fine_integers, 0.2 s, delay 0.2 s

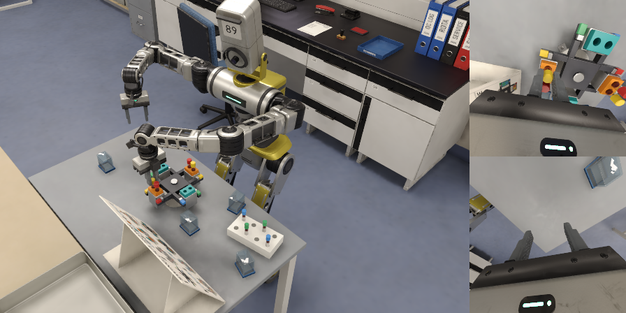R 300 -370 173, 0 0 -100, 85 -53 0, 62. L 486 -71 135, 0 0 -100, -99 11 0, 18. Base. Camera 1168 877 1202, -59 -49 -64, -65 76 2
30010,-36962,17312,27485,15207,40,6208,48620,-7071,13475,-20893,23443,53,1781,0,0,0

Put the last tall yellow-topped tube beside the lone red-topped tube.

30013,-36973,17300,27490,15206,32,6208,48628,-7072,13273,-20897,23440,52,2982,2,3,-2
